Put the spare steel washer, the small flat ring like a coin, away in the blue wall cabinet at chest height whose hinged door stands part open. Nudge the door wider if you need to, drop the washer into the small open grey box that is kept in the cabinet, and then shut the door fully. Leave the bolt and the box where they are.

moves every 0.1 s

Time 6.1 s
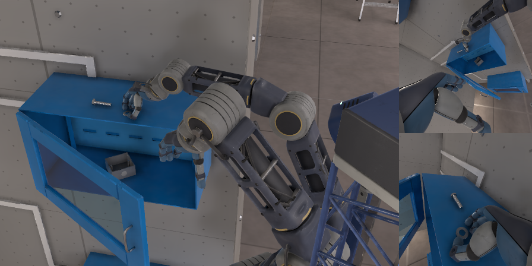C536 R448690537451584476456499590018t515518590i514560591m505537562r491534555e559662494 L496645424500600499555499416081t513510603i518411604m503411605r489410602e552665387

Rt499504500i500495500
hold
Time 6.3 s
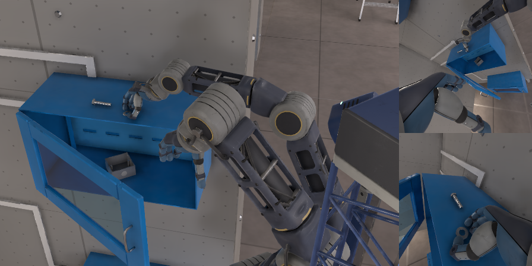C536 R448690537451584476456499590016t515519590i514558591m505537562r491534555e559662494 L496645424500600499555499416081t513510603i518411604m503411605r489410602e552665387

Rt498499500i500496500
Rt498497501i500496501
Ri500496501
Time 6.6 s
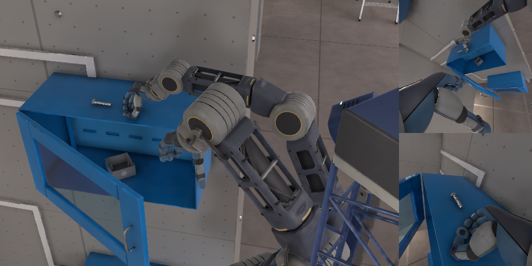C536 R448690537451584476456500590015t515519590i515555591m505537562r491534555e559662494 L496645424500600499555499416081t513510603i518411604m503411605r489410602e552665387

Rt498498501i500496501
Ri500496500
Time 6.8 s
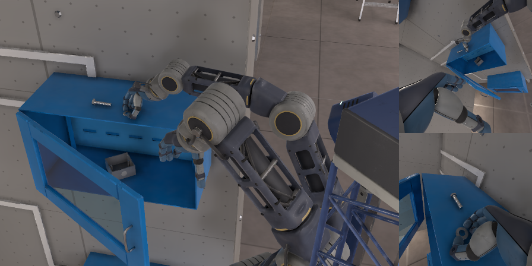C536 R448690537451584476456499590014t515518590i515553591m505537562r491534555e559662494 L496645424500600499555499416081t513510603i518411604m503411605r489410602e552665387

Ri500495500
hold
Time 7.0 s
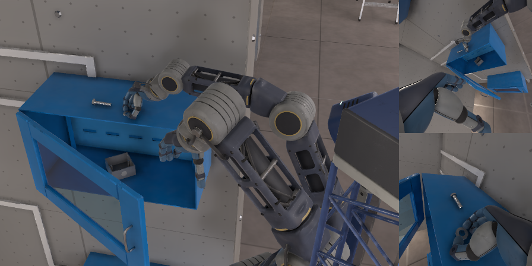C536 R448690537451584476456499590013t515518590i515551591m505537562r491534555e559662494 L496645424500600499555499416081t513510603i518411604m503411605r489410602e552665387

Ri500496501
Rt498501500i500499500
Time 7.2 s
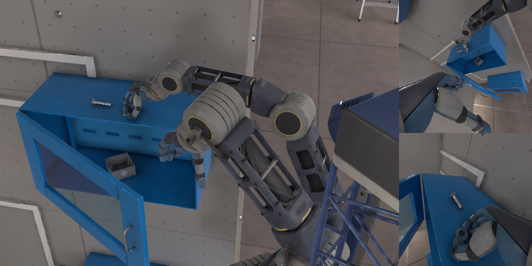C536 R448690537451584476456499590013t515518590i515550592m505537562r491534555e559662494 L496645424500600499555499416081t513510603i518411604m503411605r489410602e552665387

Rt499504499i501497498m500500498r500500498
Rm500500497
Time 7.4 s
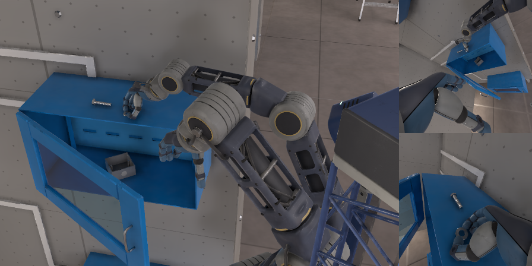C536 R448690537451584476456500590012t515519590i515551591m505537562r491534554e559662494 L496645424500600499555499416081t513510603i518411604m503411605r489410602e552665387

R501502498t499504499r500500497
R500498499m500500497
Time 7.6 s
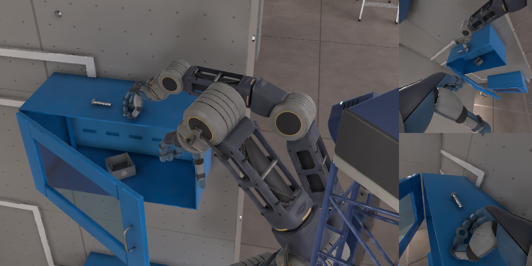C536 R448690537451584476456500590012t515520590i515552591m505537560r491534553e559662494 L496645424500600499555499416081t513510603i518411604m503411605r489410602e552665387

R500494499
R501489499t499502499m500500497r500500498
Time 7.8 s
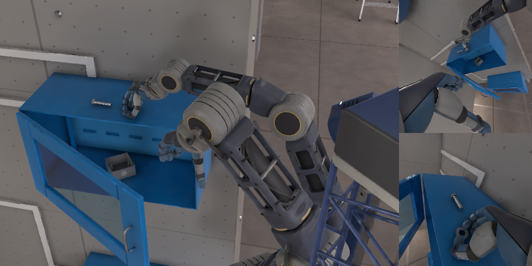C536 R448689537451584476456500590011t515520591i515552592m505537558r491534552e559662494 L496645424500600499555499416081t513510603i518411604m503411605r489410602e552665387

R501489499t499500499i500496499
Rr500501498
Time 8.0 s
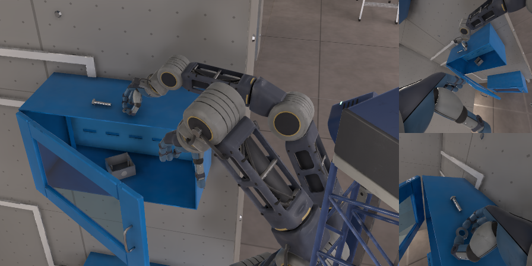C536 R448687537451584476456500590012t514520591i515551592m505537557r491534551e558662494 L496645424500600499555499416081t513510603i518411604m503411605r489410602e552665387

hold
Rt500501500r500501500
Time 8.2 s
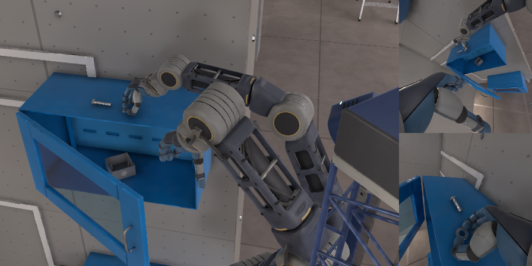C536 R448687537451584476456500590012t514519590i515551592m505537556r491535550e558662494 L496645424500600499555499416081t513510603i518411604m503411605r489410602e552665387

hold
R499497495
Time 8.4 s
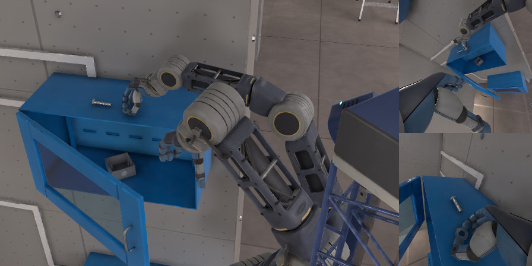C536 R448687537451584476456500590012t514519591i515551592m505537556r491535550e558662494 L496645424500600499555499416081t513510603i518411604m503411605r489410602e552665387

R496494486501500500500
R491492476502500501500
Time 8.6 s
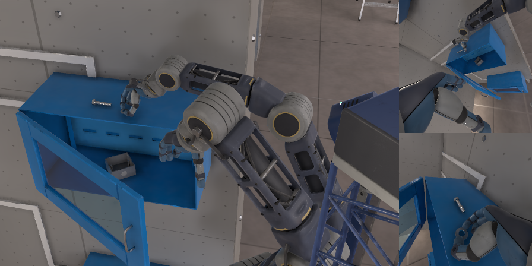C536 R447686533451584477456499590012t514519591i515551592m505537556r491535550e558662493 L496645424500600499555499416081t513510603i518411604m503411605r489410602e552665387

R486491466504500503500
R483494459506500503500
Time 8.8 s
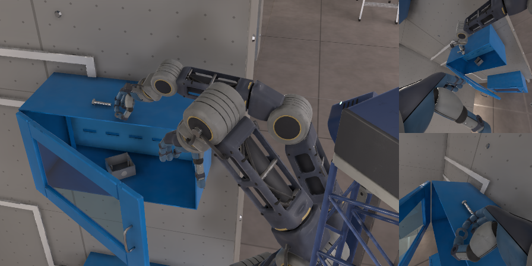C536 R443684526449584479456495590012t514519591i515551592m505537556r491535550e557662490 L496645424500600499555499416081t513510603i518411604m503411605r489410602e552665387

R482499453506500504500
R484508453506500504500
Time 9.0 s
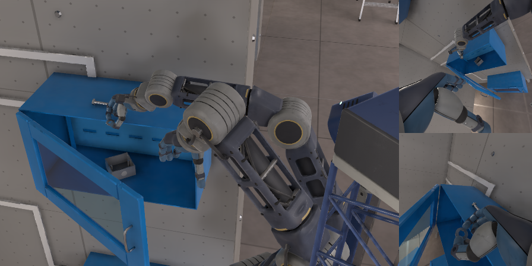C536 R439685515447583483456490589012t514519591i515551592m505537556r491535550e556661485 L496645424500600499555499416081t513510603i518411604m503411605r489410602e552665387

R487521457505501503500
R492532468504502503500
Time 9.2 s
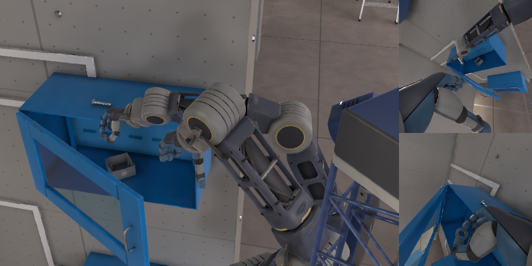C536 R436690507445582487457486589012t514519591i515551592m505537556r491535550e555660480 L496645424500600499555499416081t513510603i518411604m503411605r489410602e552665387

R498540483502503502500t501502499m500500501
R503544500500504502500
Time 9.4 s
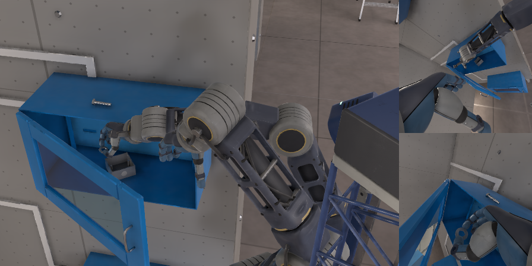C536 R436700505443582489460484590012t515519591i515551592m505537557r491535550e555660476 L496645424500600499555499416081t513510603i518411604m503411605r489410602e552665387

R505545515500506501500
R505542526502509500500
